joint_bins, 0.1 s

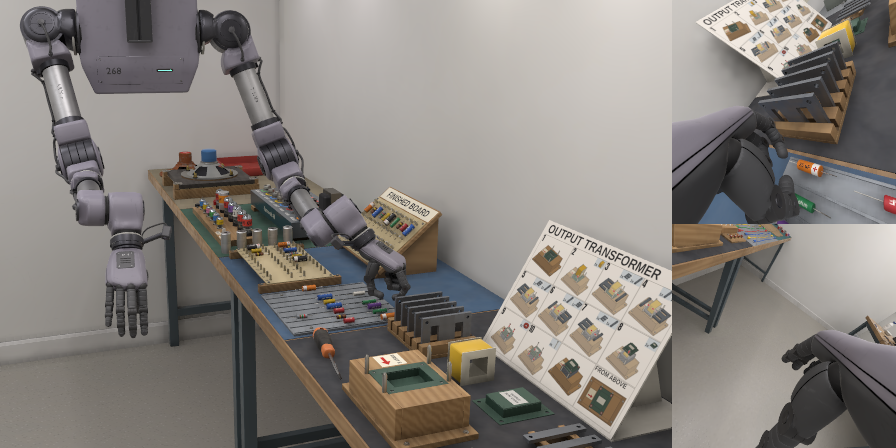R joints 26 -12 61 164 51 -172, 620 -38 901, 0 -1 -100, 100 0 0, 96, tips 15 -12 123, 26 105 124, 5 106 125, -16 106 122, -40 102 103. L joints 9 19 63 -20 -48 67, 492 522 847, 7 5 -100, -57 -82 -8, 10, tips 15 -29 108, 22 -64 109, 5 -44 74, -11 -40 66, -27 -38 59. Torso joints 606. Base. Camera 2176 -24 1516, -94 23 -27, 24 97 1

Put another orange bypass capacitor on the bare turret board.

128 128 128 128 128 128 255 128 128 128 128 128 128 128 128 128 128 128 128 128 128 128 132 126 120 125 132 130 38 128 128 128 128 128 128 128 128 128 128 128 128 128 128 128 128 128 128 128
